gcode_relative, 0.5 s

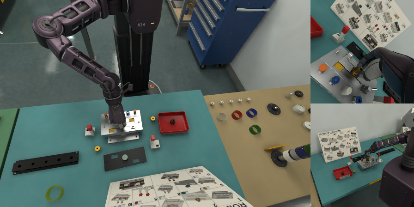R 534 -262 97, 0 0 -100, 100 -7 0, 8, tips 12 29 104, 19 48 105, 5 51 105, -9 36 47, -18 35 43. Base. Camera 831 -291 749, -45 28 -85, 37 92 10

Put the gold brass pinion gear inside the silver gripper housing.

G91 G1 X-0.5 Y1.0 Z-5.8 A0.0 B0.0 C0.0 S0.0
M100 (middle) 0.0 -1.2 -0.9
